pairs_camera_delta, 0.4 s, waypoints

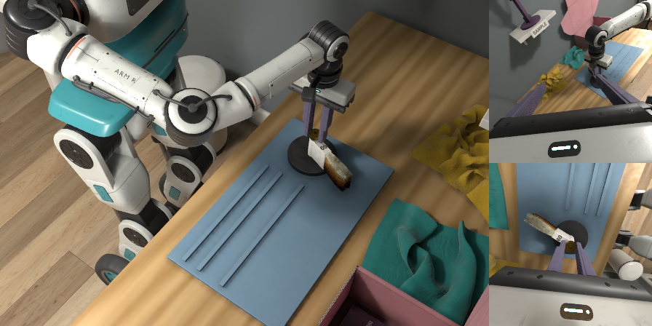R 158 -67 1248, 1 62 79, -83 -44 35, 25. L 211 -414 1148, 32 95 2, -95 32 2, 128. Camera 1041, 0 -61 -79

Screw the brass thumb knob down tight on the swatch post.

R: position x=+0 y=+0 z=+2 rotation rx=+0.0 ry=-1.4 rz=-1.7 grip=+10 | L: position x=+0 y=+0 z=+0 rotation rx=+0.0 ry=-0.1 rz=-0.1
